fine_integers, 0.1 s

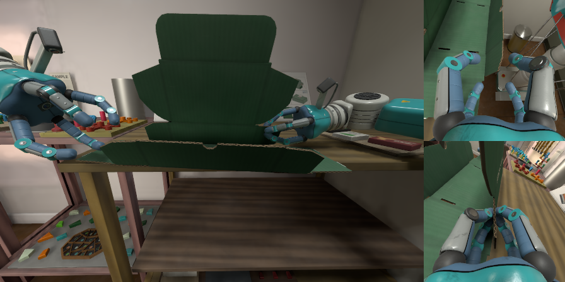R 504 -137 48, 1 98 -22, 94 -8 -33, 1, tips 0 -7 122, 7 0 123, 0 7 122, -7 0 123. L 382 185 71, -8 -83 -56, -62 -39 67, 61, tips 0 37 123, 37 0 123, 0 -37 123, -37 0 123. Base. Head 0 17. Camera 170 0 125, 96 0 -30, 0 -100 0
50373,-13720,4847,-15427,-10711,-8729,55,0,-672,12194,695,0,12262,0,723,12214,-742,0,12285,38230,18543,7099,20383,-7667,3004,6067,0,3740,12316,3676,0,12328,0,-3668,12284,-3685,0,12314,0,0,0,-14,2998

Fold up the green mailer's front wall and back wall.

50392,-13728,4616,-15454,-10722,-8688,0,-100,2129,9881,-3209,-200,7962,-300,-2577,9314,3357,-200,6686,38423,18726,7150,20172,-9311,3845,6744,0,4079,12317,4070,0,12328,0,-4061,12284,-4035,0,12314,-1,-1,3,-19,3000
